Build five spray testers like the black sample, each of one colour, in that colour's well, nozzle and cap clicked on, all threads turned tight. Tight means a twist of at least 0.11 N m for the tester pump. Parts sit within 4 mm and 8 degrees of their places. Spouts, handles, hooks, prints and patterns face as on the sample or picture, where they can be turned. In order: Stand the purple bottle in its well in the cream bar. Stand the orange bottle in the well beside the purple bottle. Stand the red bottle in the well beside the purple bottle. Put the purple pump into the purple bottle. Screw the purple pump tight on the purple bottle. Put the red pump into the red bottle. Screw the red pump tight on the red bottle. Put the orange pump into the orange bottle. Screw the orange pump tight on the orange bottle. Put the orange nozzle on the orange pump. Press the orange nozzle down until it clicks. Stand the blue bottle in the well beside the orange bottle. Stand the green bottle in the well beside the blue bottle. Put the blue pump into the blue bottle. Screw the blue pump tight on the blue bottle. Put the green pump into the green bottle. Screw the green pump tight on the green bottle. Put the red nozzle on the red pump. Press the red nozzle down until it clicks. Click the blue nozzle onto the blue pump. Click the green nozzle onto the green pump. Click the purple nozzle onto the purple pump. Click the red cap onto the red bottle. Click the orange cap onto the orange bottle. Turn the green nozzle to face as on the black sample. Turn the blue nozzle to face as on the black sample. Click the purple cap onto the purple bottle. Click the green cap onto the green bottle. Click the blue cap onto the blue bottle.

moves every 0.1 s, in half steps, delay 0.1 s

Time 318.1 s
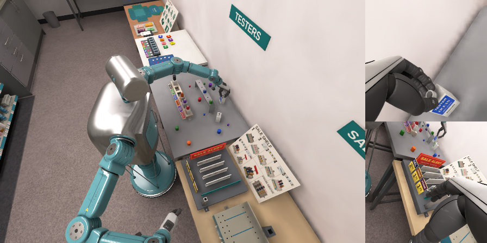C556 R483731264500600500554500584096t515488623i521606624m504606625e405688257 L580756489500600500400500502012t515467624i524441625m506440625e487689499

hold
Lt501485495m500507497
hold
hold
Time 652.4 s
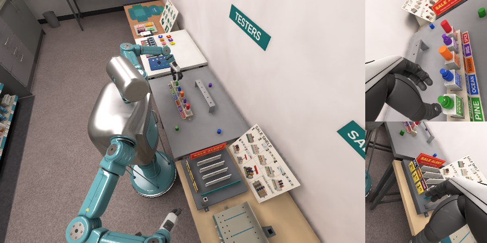C556 R483731264500600500554500584096t515488623i524605624m504606625e405688257 L485738524500600500420500560038t515479624i524427625m506426625e403672516

L500498500
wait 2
L519494503500490500500t500506500i499494500m500494500
L541488507500480500500t500508500i499491500m500492500
L566490511500472500500
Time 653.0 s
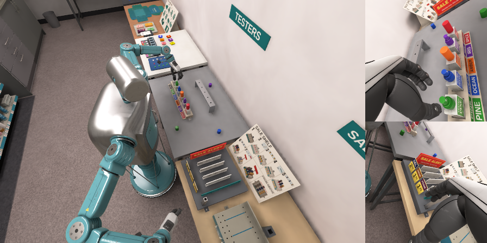C556 R483731264500600500554500584096t515488623i524605624m504606625e405688257 L486736524501600500418500557040t515480624i524426625m506426625e404671516

L585496515500464500500i500496500
L600502518500456500500e567500521
L608504520500454500500
L612506521500452500500
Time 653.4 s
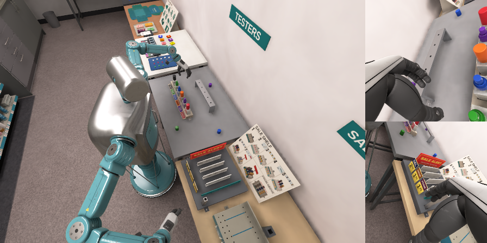C556 R483731264500600500554500584096t515488623i524605624m504606625e405688257 L503735527500600500406500534054t515487624i524419625m507419625e415670520

L610510520503452499500
L610514520503452499500
L610518520501452498500
L608528520501452498500
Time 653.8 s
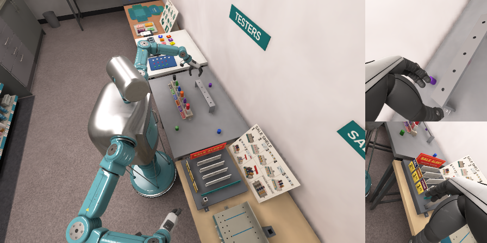C556 R483731264500600500554500584096t515488623i524605624m504606625e405688257 L527737531499600500400499500054t515487624i524419625m507419625e434672523

L605536521503450499500
L599548519503450499500
L589560516503452499500e608532464
L567570514503458499500
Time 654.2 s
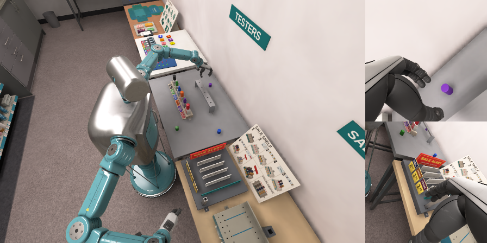C556 R483731264500600500554500584096t515488623i524605624m504606625e405688257 L549745535499600499406499465054t515487624i524419625m507419625e456679519

L547568511503462499500
L524562508503470499500
L511544505503480499500
L502524504501490498500
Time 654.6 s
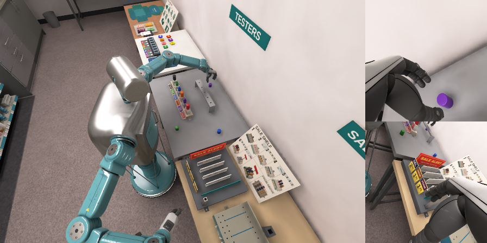C556 R483731264500600500554500584096t515488623i524605624m504606625e405688257 L560759537500600499419499441054t515487624i524419625m507418625e472686511

L499510502500496500500
hold
hold
hold
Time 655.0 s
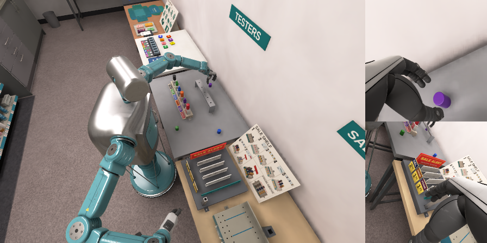C556 R483731264500600500554500584096t515488623i524605624m504606625e405688257 L560762537500600500422500437054t515487624i524419625m507418625e474688510

hold
L501510498t500494500i500505500m500505500
L501522498501502498500
L501530498i500505500m500505500
L500534500t500496500i500505500m500505500
